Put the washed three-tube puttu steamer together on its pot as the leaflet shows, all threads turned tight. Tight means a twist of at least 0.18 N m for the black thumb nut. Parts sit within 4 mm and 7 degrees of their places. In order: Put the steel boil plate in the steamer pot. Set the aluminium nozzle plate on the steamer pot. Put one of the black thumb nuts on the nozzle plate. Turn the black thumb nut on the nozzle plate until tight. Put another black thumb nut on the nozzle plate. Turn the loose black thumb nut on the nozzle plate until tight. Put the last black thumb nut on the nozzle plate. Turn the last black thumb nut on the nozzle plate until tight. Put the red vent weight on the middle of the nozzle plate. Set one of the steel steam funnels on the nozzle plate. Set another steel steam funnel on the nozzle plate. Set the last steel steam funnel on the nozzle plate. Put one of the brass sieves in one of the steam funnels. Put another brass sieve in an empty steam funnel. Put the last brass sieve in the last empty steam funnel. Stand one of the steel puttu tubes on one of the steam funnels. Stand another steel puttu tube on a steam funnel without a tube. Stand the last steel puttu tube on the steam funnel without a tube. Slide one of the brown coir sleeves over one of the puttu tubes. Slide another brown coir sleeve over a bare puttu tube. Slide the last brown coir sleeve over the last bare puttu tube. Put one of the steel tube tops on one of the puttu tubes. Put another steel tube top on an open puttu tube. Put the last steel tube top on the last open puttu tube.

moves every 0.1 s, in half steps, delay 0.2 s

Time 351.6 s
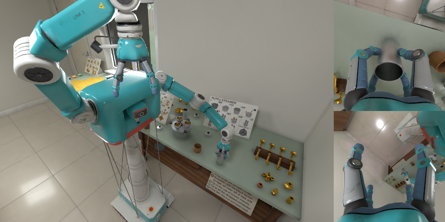C533 R482544360500600501561499579126t500427623i572500623m500572623r428500623e419526358 L603716442500600500406500465049t500531623i532500623m500468623r469500623e560635494

L497472501t500481494i475500490m500523491r524500490
L499450502t500473488i462500480m500536481r535500480
L499434502t500472486i461500477m500537479r537500477
L500428500
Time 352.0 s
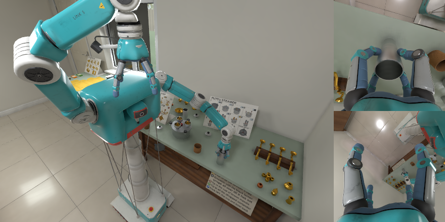C533 R482544360500600501561499579126t500427623i572500623m500572623r428500623e419526358 L603713442500600500406500465046t500530623i531500623m500471622r472500623e561634495

L500432500i462500478r536500478
L500446500
L497464501
L497482501
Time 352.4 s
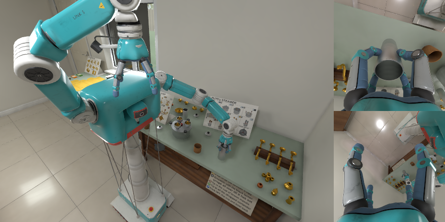C533 R482544360500600501561499579126t500427623i572500623m500572623r428500623e419526358 L603699442500600500406500465044t500529622i530500623m500471622r472500622e564627501

L499492502
L499496502
hold
B499500500
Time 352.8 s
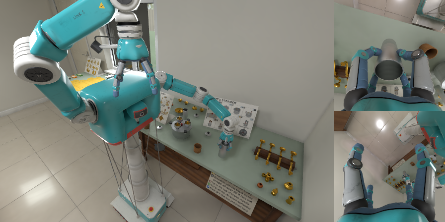C533 R482544360500600501561499579126t500427623i572500623m500572623r428500623e419526358 L603695442500600500406500465044t500529622i530500623m500471622r472500622e565625502

B492500500
B479500500
B466500500
B454500500
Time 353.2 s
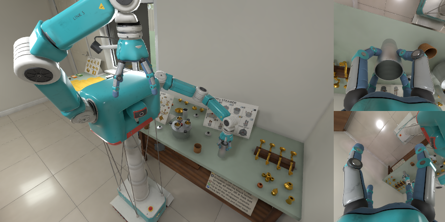C533 R481544360500600501561499579126t500427623i572500623m500572623r428500623e418526359 L602695443500600500406500465044t500529622i530500623m500471622r472500622e564625503

B446500500
B444500500
B445500500
B451500500
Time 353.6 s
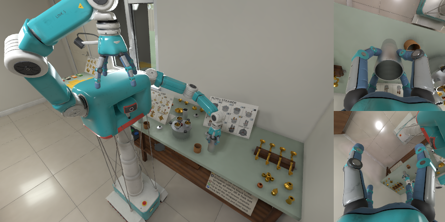C533 R462543375501600501561499579126t500427623i572500623m500572623r428500623e402526370 L584694457500600500406500465044t500529622i530500623m500471622r472500622e549625515

B461500500
B473500500
B487500500
hold
